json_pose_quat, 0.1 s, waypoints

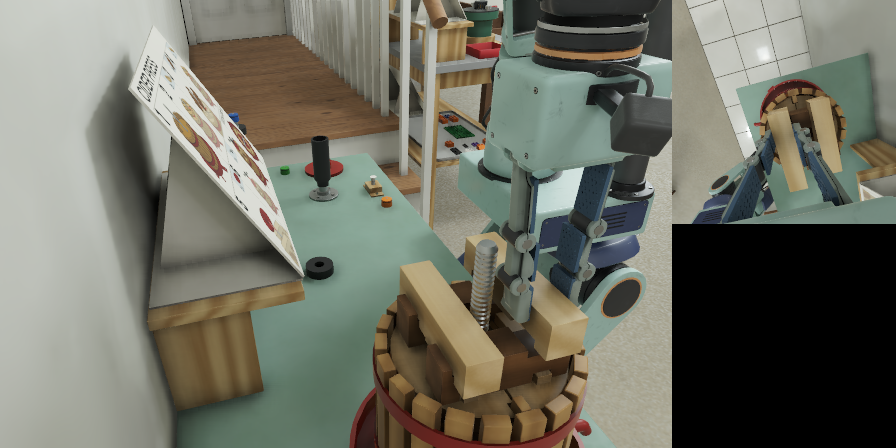R 321 479 1054, 1 1 -100, 100 1 1, 31. Base. Camera 555 767 1317, -19 -85 -50, -97 25 -5
{"arm": {"position": [0.321, 0.479, 1.054], "rotation": [0.000, -0.703, -0.711, -0.004], "gripper": 0.031}, "base": [0.000, 0.000, 0.000]}

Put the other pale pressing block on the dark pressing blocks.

{"arm": {"position": [0.322, 0.478, 1.042], "rotation": [-0.003, -0.708, -0.707, -0.002], "gripper": 0.000}, "base": [0.000, -0.001, 0.000]}
